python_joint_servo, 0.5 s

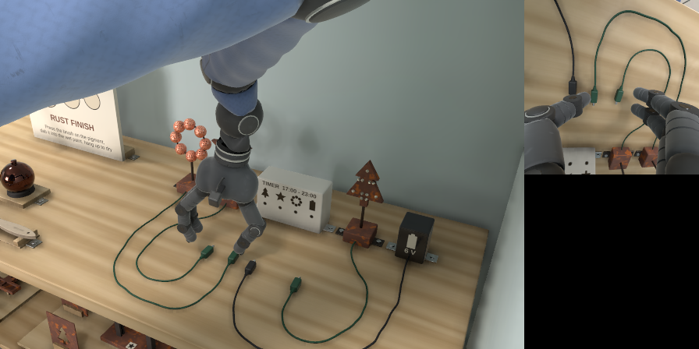R joints 107 17 -125 100 -50 18 44, 739 22 59, -10 16 -98, -61 77 19, 70, tips 0 -47 175, 15 45 177, -15 45 177. Torso joints 694. Base. Camera 349 -681 646, 50 71 -49, 82 -57 1
arm.servo_j([1.873, 0.304, -2.174, 1.738, -0.875, 0.320, 0.768])
arm.gripper.move(0.070)
arm.move_thumb(0.000, -0.047, 0.175)
arm.move_index(0.015, 0.045, 0.177)
arm.move_middle(-0.015, 0.045, 0.177)
torso.move(0.694)
base.move(0.000, 0.000, 0.000)

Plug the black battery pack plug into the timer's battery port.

arm.servo_j([1.838, 0.319, -2.187, 1.745, -0.861, 0.281, 0.754])
arm.gripper.move(0.071)
arm.move_index(0.015, 0.046, 0.177)
arm.move_middle(-0.015, 0.046, 0.177)
